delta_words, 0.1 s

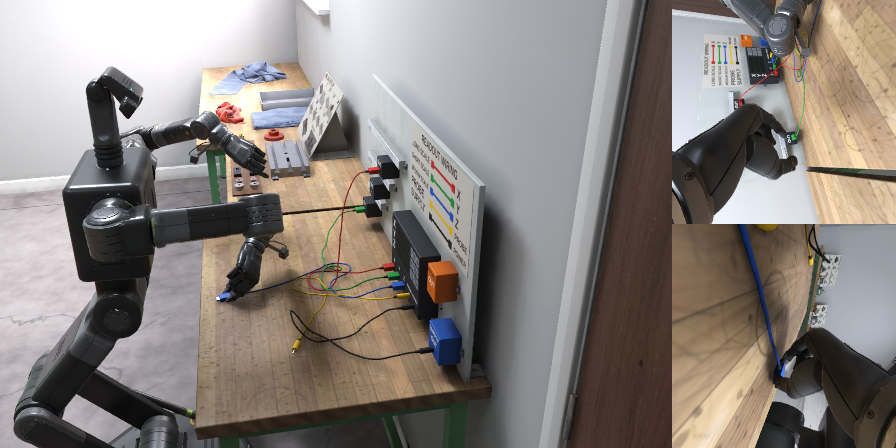R -309 897 1404, -72 62 -31, 40 0 -92, 7, tips 15 31 124, 15 62 126, 7 44 67, -10 40 60, -21 40 54. L -250 717 1814, 62 70 35, -49 0 87, 20, tips 15 -22 124, 15 -71 125, 7 -44 74, -10 -41 66, -21 -39 60. Base. Camera 908, -1 44 90, 100 3 0

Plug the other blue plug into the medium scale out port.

R up 4 close 7t503523492i504477491m500500497r500501498l500500499 L right 0 tipaway 0 close 1t500500500i500500500m500500500r500500499l499500500 B500500500
